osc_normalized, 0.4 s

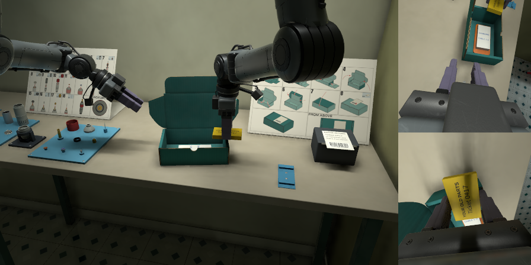R 219 -212 102, 0 0 -100, -97 22 0, 54. L 336 73 156, -6 -76 -64, -100 8 0, 31. Base. Camera -628 -66 543, 89 -6 -46, -8 -100 -2

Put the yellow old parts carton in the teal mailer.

[0.138, 0.576, -0.026, -0.002, 0.000, 0.205, -0.08, 0.000, 0.000, 0.000, 0.000, 0.000, 0.000, 0.35, 0.000, 0.000, 0.000]
